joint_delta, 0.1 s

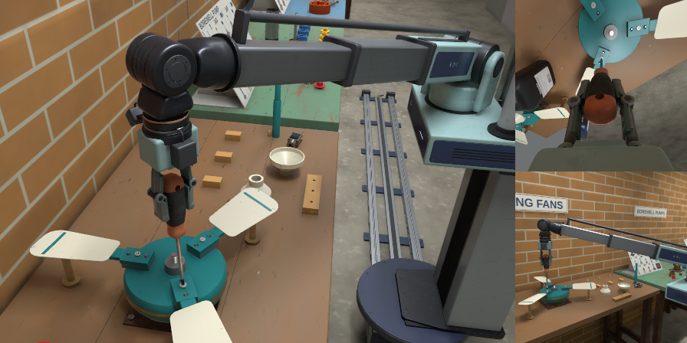R joints -51 102 262 262 0 -102 -90, 651 752 1156, 0 0 -100, -62 -78 0, 34. Torso joints 683. Base. Camera 449 1321 1601, 11 -83 -54, -99 -14 2

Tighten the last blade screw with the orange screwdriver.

R500500499499499500835491 B500500500
